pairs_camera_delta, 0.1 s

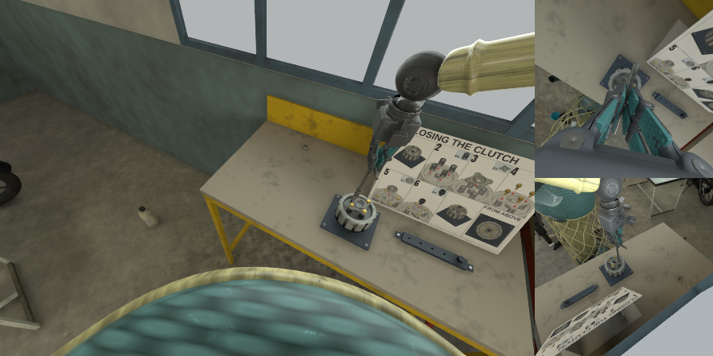R 290 -48 610, 0 62 79, 98 16 -12, 8. Base. Camera 728, 0 -64 -77

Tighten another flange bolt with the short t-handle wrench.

position x=+1 y=+2 z=+3 rotation rx=+0.4 ry=+0.1 rz=+0.1 grip=-7 | base forward=+0 left=+0 turn_left=+0.0
